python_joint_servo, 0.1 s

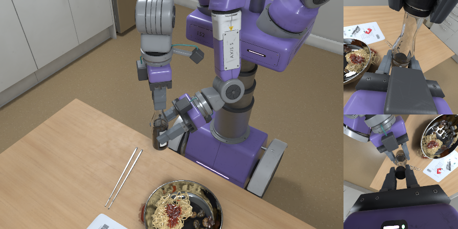R joints -20 59 -1 63 -20 66 74, 562 0 260, -1 0 -100, 71 71 -1, 27. L joints -33 76 -38 111 -22 -66 20, 564 -2 144, 76 -50 -42, -55 -84 0, 46. Torso joints 256. Camera 1009 346 772, -58 -40 -71, -57 82 0
right.servo_j([-0.349, 1.033, -0.019, 1.105, -0.346, 1.155, 1.291])
right.gripper.move(0.027)
left.servo_j([-0.578, 1.320, -0.656, 1.937, -0.382, -1.153, 0.341])
left.gripper.move(0.046)
torso.move(0.256)

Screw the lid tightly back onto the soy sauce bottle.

right.servo_j([-0.388, 1.027, -0.098, 1.120, -0.271, 1.128, 1.766])
right.gripper.move(0.000)
left.servo_j([-0.580, 1.313, -0.657, 1.941, -0.385, -1.150, 0.345])
left.gripper.move(0.036)
torso.move(0.255)
